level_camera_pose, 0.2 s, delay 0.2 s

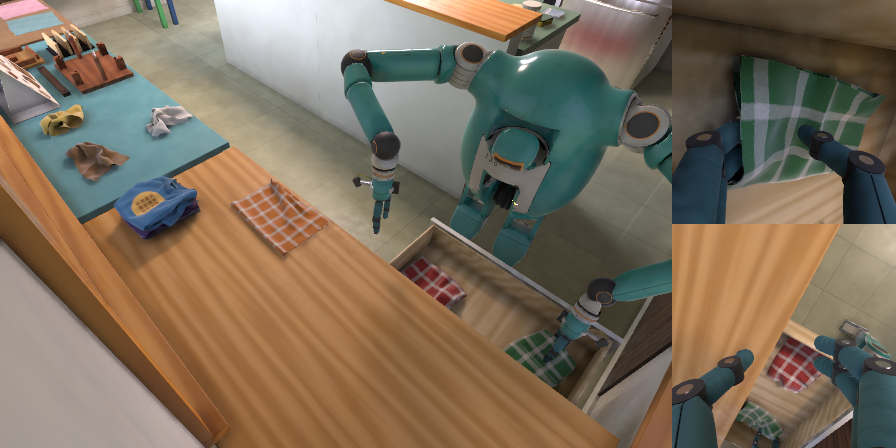R 122 853 778, -1 98 -21, 27 20 94, 60, tips 0 -39 146, 12 38 147, -12 38 147. L 594 1075 476, -31 90 -29, -65 -43 -62, 26, tips 0 22 145, 12 -21 147, -12 -21 147. Base. Camera 1761, 0 74 67, 100 0 0
R530713445499598479527520594060t500500500i500500500m500500500 L648769369469590471435457438026t500500500i500500500m500500500 B500500500

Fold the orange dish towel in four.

L650769371474594477432465435028t500501500i500499500m500499500
